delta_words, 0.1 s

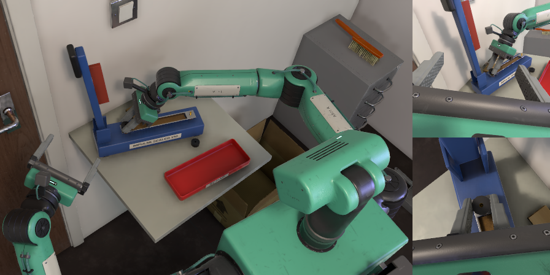R -106 1123 852, -57 81 -13, -22 0 97, 27. L -201 924 607, 28 7 96, 91 30 -28, 110. Base. Camera 1216, 10 80 59, 99 -12 0

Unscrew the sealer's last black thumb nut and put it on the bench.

R right 0 ccw 20 close 10 L right 0 tipaway 0 B500500500
